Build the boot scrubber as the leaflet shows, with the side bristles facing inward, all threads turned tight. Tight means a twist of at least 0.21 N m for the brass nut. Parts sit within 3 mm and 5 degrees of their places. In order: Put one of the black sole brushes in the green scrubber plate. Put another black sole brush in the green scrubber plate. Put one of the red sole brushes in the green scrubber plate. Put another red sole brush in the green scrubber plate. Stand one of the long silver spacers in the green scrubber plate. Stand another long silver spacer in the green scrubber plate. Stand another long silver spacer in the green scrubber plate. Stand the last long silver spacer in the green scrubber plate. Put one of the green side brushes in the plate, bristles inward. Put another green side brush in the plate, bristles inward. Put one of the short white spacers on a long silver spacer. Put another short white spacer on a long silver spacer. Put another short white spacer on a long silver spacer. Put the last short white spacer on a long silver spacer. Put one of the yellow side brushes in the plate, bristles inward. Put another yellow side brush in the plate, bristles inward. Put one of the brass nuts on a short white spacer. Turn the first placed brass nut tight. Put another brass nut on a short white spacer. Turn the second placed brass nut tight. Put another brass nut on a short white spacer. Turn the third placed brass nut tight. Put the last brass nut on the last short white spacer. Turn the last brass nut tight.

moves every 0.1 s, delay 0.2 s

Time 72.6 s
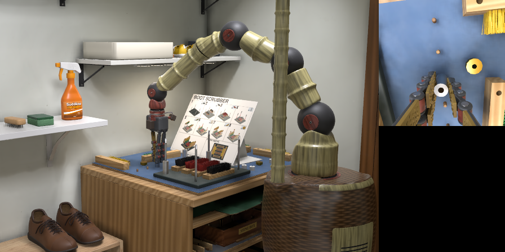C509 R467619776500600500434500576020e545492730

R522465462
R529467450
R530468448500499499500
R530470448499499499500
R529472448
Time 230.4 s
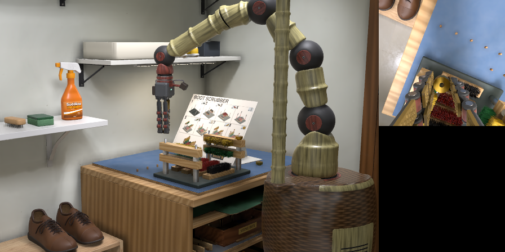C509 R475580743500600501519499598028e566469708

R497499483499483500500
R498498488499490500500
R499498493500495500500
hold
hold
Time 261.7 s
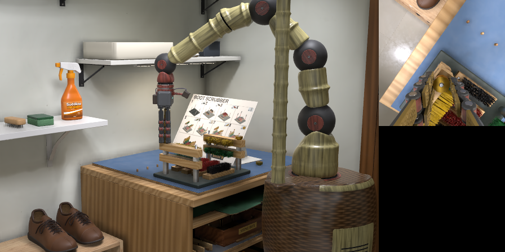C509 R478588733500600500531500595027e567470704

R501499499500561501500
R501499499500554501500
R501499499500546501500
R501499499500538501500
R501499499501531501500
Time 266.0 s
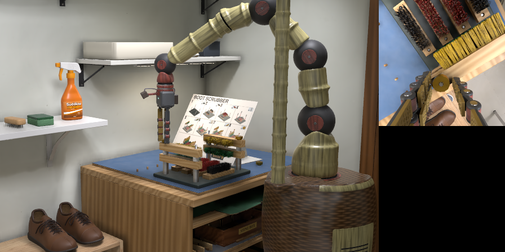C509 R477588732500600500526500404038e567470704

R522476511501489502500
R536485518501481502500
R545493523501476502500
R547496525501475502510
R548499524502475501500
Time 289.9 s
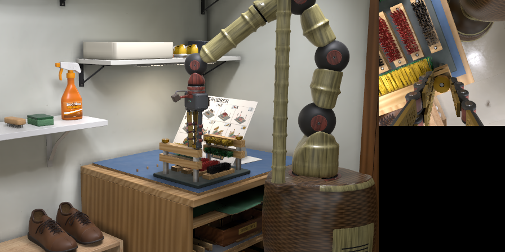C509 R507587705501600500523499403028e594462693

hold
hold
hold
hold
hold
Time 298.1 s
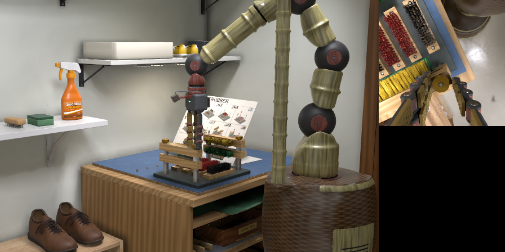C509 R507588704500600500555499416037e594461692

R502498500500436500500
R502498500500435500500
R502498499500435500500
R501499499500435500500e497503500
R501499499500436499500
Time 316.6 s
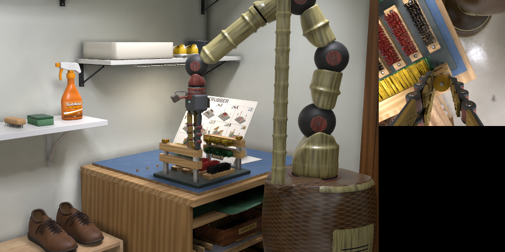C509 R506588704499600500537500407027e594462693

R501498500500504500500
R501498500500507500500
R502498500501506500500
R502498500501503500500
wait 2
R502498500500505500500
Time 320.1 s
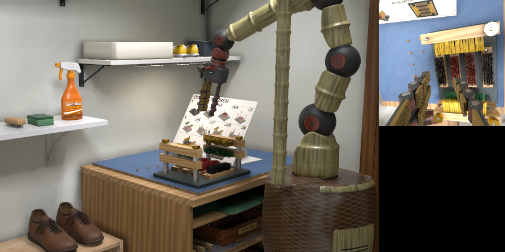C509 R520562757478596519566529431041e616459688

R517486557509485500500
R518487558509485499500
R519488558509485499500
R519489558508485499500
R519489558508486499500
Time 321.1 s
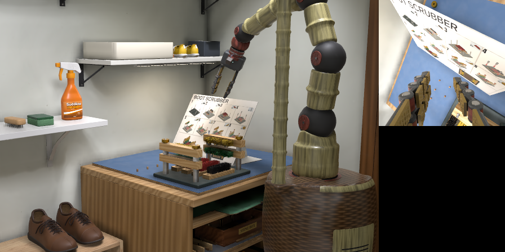C509 R537550815466590528590540481041e605460705

R516498559508487499500
R516502559508488499500
R513509557508488499500
R509515556508487498500
R503525552508487497500
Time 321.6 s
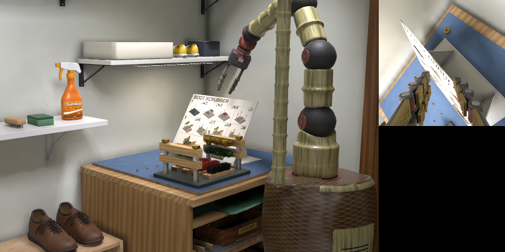C509 R544551845461587530592539507041e601465727

R498533548507487496500
R493541541507487496500
R489545537507487495500
R486548532506487495500
R483549529506487495500
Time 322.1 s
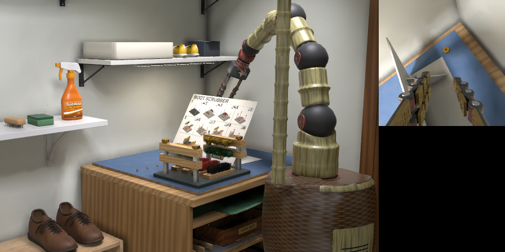C509 R543568869460586530590531532041e596478750

R481551526506487495500
R479550524506487494500
R477549524504487492500
R475546525502486490500
R474541524500486487500
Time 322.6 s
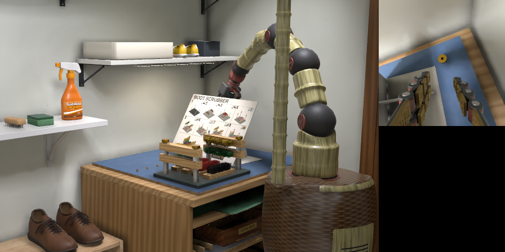C509 R533594883463588528582518554041e588497769

R474534523498486485500
R478526519497488485500
R483521514497491487500
R490515509498495492500
R494511504499497496500
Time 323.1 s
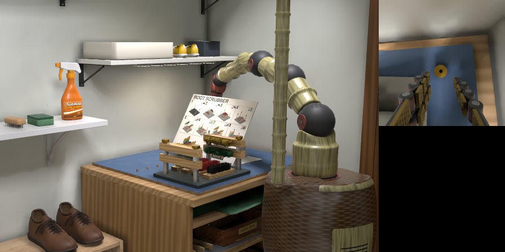C509 R521612895482597516569502572041e574526786

R499505501500499498500
hold
Re499521503
hold
hold
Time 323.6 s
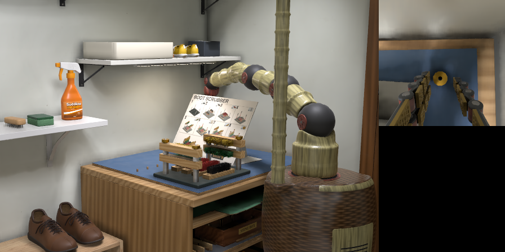C509 R520614896484598515568500573041e571535789

hold
hold
Re499517503
R502498496
hold
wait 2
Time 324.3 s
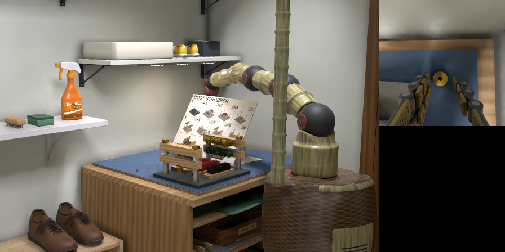C509 R520615896484598515568500573041e571535788

R500506499
R498514499501500501500
R498517499
R499511499501500500478
R500504499500500500500
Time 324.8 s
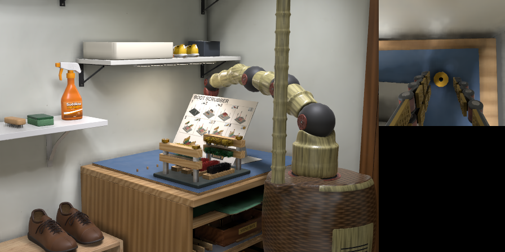C509 R519619896484597515568500573041e571537789

R501501498
hold
hold
R502499498
hold
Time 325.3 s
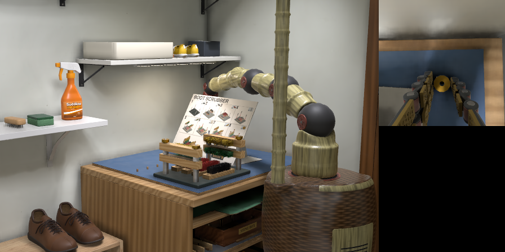C509 R518621897484597515568500573028e571539789

hold
hold
hold
R502487497
R503475497501499501500
R506469493504497503500
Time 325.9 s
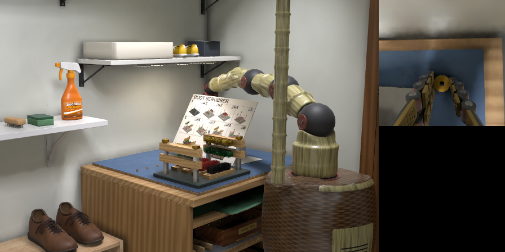C509 R518621897484597515568500573027e571539789

R510475488505494505500
R513480484506493505500
R514481485506492505500
R517475481508490506500
R523467474511486506500
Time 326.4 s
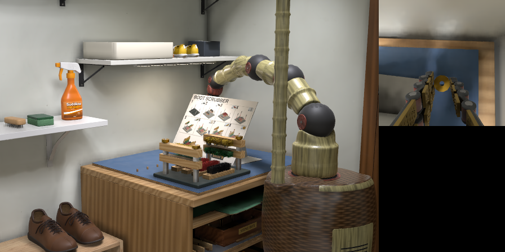C509 R522609892475594522561498579027e577518781

R526457469511484505500
R526453468510483502500
R523452471507483499500
R521453473506483497500
R520452473505483495500
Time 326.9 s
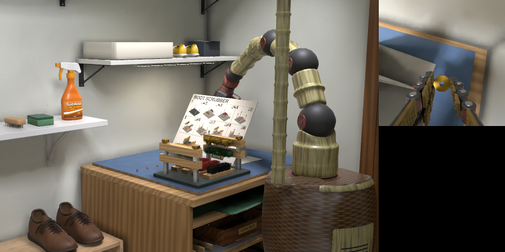C509 R534590878462587531539485591027e590493762

R519452471505483494500
R517449471504483494500
R515449470503482493500
R511451468502481492500
R506454465501481492500
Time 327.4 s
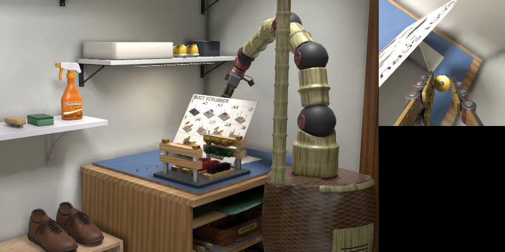C509 R542568865461588528513475596027e597479746

R499460460500480492500
R494467455499480491500
R489480451498479491500
R484491448498479491500
R482503448497479492500
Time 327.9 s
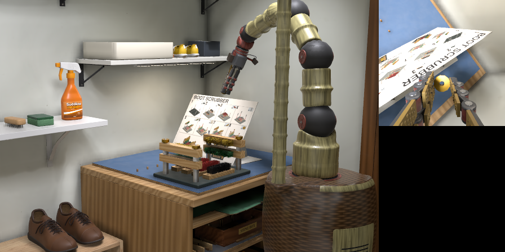C509 R542549845466592518477473594027e598470732

R482512448496480492500
R483519449495481493500
R484523450495481493500
R485525451495481494500
R485525451495481495500
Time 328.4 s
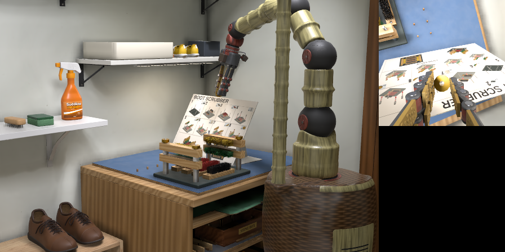C509 R533554820475597504444482581027e595468724

R485526451494481495500
R485525452494482496500
R486524454494483497500
R487523456494484498500
R489518461495486498500
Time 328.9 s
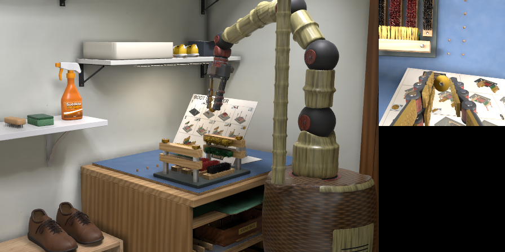C509 R524569793486598487418495557027e591469720

R492513467496489499500
R496506475497493500500
R499501481498496500500
R501498489
hold
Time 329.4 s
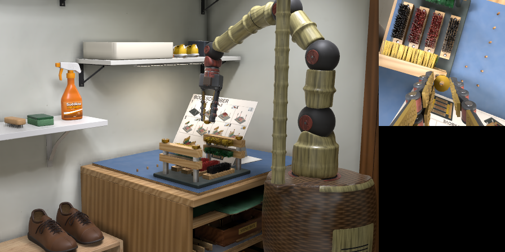C509 R520576779490597480410500543027e589470718

hold
hold
hold
hold
R501498500
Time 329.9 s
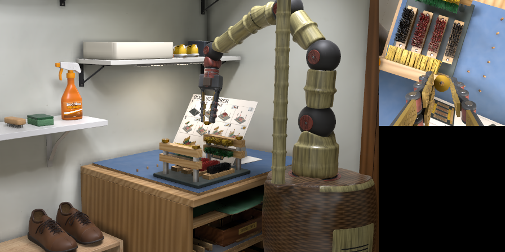C509 R519576777491597479409500542027e589469717

R501498501
hold
R501498500
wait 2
R505505500500500501500
R508512501
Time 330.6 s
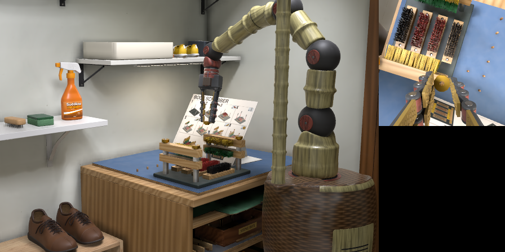C509 R519576778491597479409500542027e589469717

R508515501500501501500
R505512500
R503510499
R501508499
R501507499
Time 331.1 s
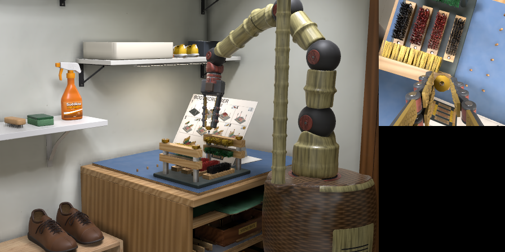C509 R521583778489597480410499543027e589471719

R501507499
R501504499
hold
hold
R501498499
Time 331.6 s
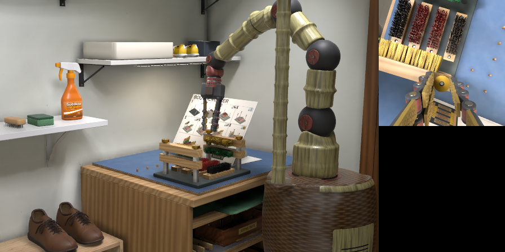C509 R521585778490597480410499543027e588471719

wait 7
R502498499500500500510
hold
hold
hold
hold
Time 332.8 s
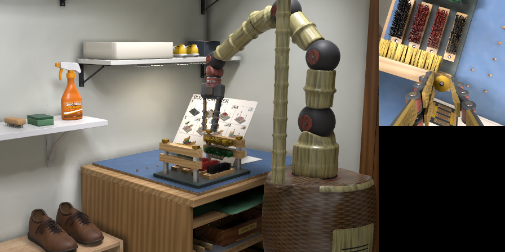C509 R521585778490597480410499543029e588471719

hold
hold
hold
R499501498512486496500
R498503496522472493500
R498502494520457495500
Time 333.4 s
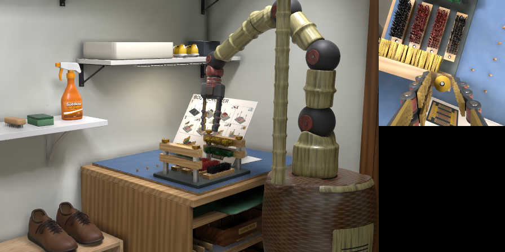C509 R522586779492598484407499537037e588471718

R500500497509451499482
R502499501501458500500
R502498502500472500500
R501498500500486500500
R501498498
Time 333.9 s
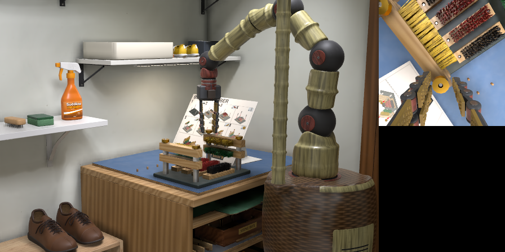C509 R521587778500600500404500471035e588470713

hold
hold
hold
hold
R500498498500515501500
R500498498500531501500
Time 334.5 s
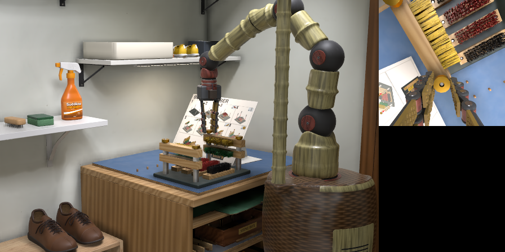C509 R521587778500600500405500467027e588470713

R500498498500547501500
R500498498500556501500
R500498498500562501500
R500498498500563501500
R500498498500563501490
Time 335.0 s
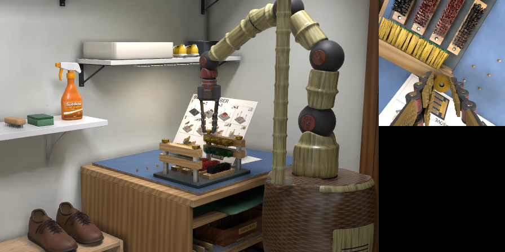C509 R521587778500600500409500542027e588470713

R500498498500563501500
R500498498501563501500
R500498498501564501500
R500498498501564501500
R500498499500563501500
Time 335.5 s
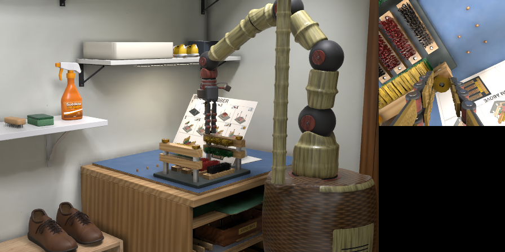C509 R521587778501600500494500600027e588470713

R500498499501563501500
R500498498501563501500
R500498498501563501500
R500498498501563501500
R500498498501563501500
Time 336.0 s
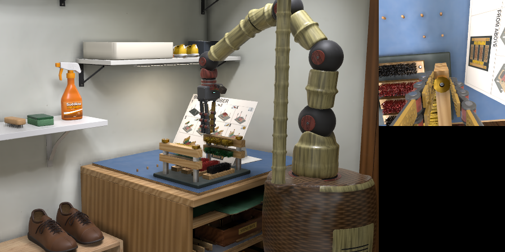C509 R521587778501600500590499543027e588469713

R500498498501563501500
R500498498501564501500
R500498498501564501500
R500498498500563501500
R500498498500563502500
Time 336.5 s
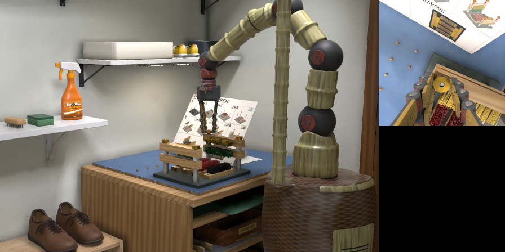C509 R521587778501600500586499450027e588469713

R500498498501563502500
R500498498501563501500
R500498498501563501500
R500498498500561501510
R500498498500548501500
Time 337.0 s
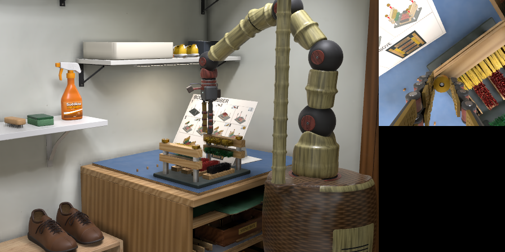C509 R521587778501600500487500401027e588469713

R500498498500532501500
R500498498501516501500
Re499506501
R502498500500502500500
hold
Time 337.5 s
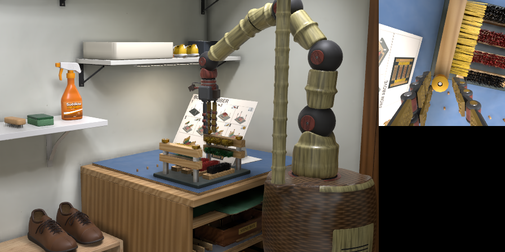C509 R520587777500600500450500413037e588469713

hold
R501499499
hold
hold
hold
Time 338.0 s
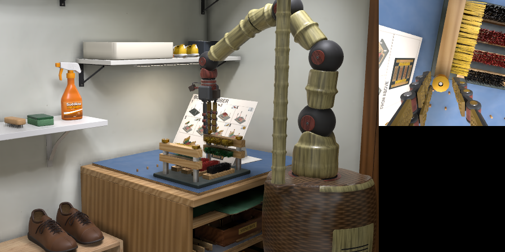C509 R521587777500600500449500414037e588470713

R502498500500486500500
R502498500500470500500
R502499499500455500500
R501499499500446500500
R501498499500442500500
R501498500499440500500
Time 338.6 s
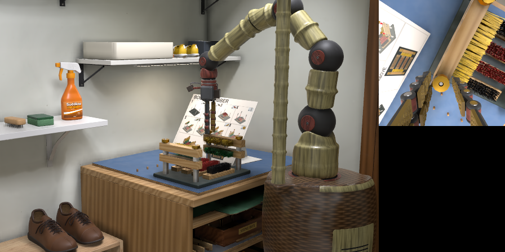C509 R521587777500600500491500400037e588470713

R502498500499440500500
R502498500500440500500
R502498499500440500500
R502498499500440500500e498504501
R501499499500440499500
